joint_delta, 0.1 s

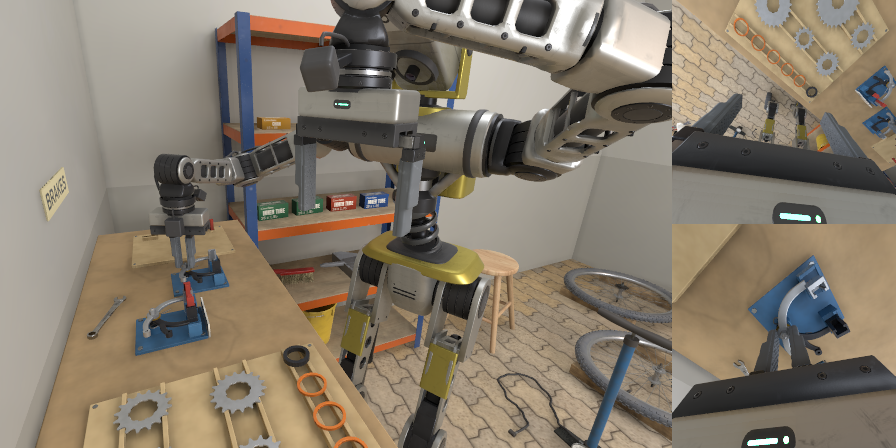R joints 19 62 -16 108 66 -102 165, 381 -383 915, 0 0 -100, -63 77 0, 16. L joints 115 26 -93 80 -69 101 -124, 476 111 1167, 0 0 -100, 0 -100 0, 110. Torso joints 447. Base. Camera 785 310 1283, -77 -54 -34, -59 81 4

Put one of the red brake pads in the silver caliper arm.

R509503504505508487503500 B500500500
